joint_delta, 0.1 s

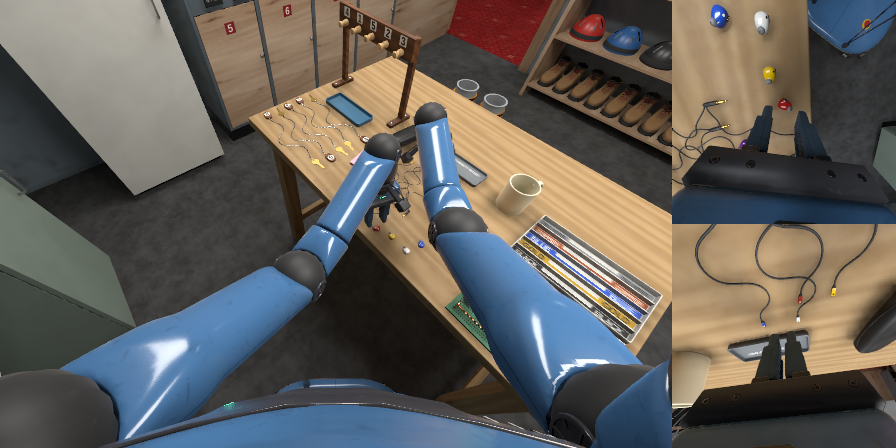R joints 2 51 48 -24 -81 54, 765 -324 50, 27 -40 -87, 83 56 -1, 10. L joints -33 44 62 5 -110 54, 560 -113 34, -9 -3 -100, -34 94 0, 33. Torso joints 622. Camera 102 -1 686, 56 -1 -83, -1 -100 0

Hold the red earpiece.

L500496481499523496500
